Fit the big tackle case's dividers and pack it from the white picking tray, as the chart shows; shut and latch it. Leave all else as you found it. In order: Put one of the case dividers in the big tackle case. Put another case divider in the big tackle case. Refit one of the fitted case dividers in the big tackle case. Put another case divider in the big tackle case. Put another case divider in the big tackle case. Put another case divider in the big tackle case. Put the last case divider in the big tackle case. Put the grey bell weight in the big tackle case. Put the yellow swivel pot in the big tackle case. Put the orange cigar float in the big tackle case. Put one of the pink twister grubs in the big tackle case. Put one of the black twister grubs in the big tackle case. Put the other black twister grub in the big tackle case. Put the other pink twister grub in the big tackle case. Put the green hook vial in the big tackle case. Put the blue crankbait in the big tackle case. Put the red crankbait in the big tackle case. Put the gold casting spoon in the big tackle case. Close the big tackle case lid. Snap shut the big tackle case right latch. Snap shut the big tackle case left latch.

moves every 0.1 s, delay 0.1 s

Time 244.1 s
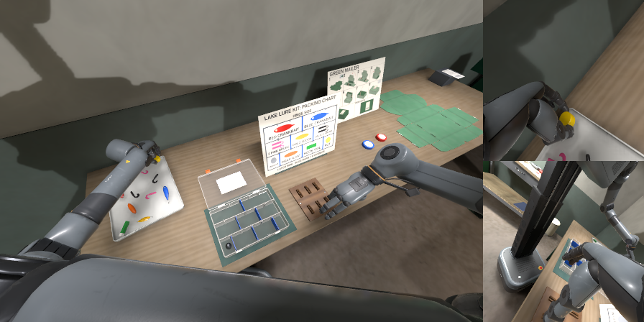C553 R584641307495600495409493460096t517487622i529605624m506607625r487540566e628555250 L400660373500600504508504400014t517475624i525435625m506456565r487458558e399601259 E506554

L548495475t501492498i499509497
L550498475501500500500t501491498i499510497m500499498r500499499
L549500475502500500500t502489498i499510497r500499498
L549500474t502488498i499511497
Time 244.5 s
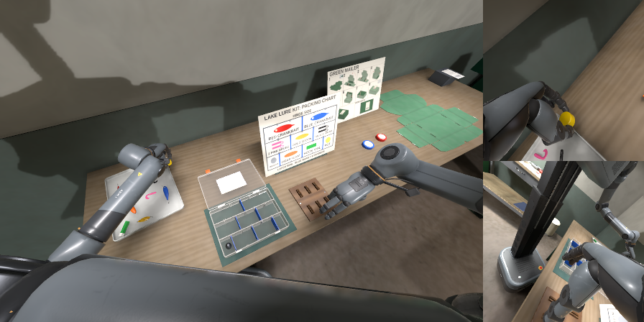C553 R584641307495600495409493460096t517487622i529605624m506607625r487540566e628555250 L420656363501600506508506401013t516475623i525435625m506456566r487458559e403606248 E506554

L549500474501500499500m500500499e517511481
L548500475502500499500r500500499
L549500475
L549500476501500500500
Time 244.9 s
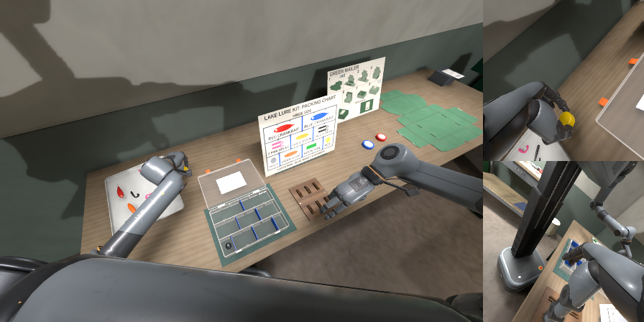C553 R584641307495600495409493459096t517487622i529605624m506607625r487540566e628555250 L441656352501600509508509401013t516474624i525435625m506455564r486457557e411611239 E506554

L549500475501500500500
L548500475502500499500
L548500475e521506486
L548500475501500500500t503490498i499510497
